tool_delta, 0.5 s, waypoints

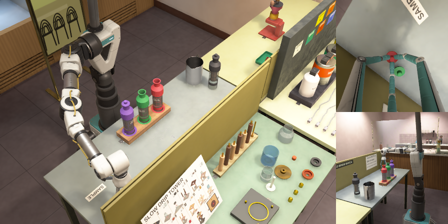R -215 1510 859, 0 100 0, 45 0 89, 12, tips 0 -13 198, 11 6 198, -10 6 198. Base. Camera 1546, -1 73 68, 100 1 0

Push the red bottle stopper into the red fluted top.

R522550440501501501488t500511496i485491494m514490494 B500501500
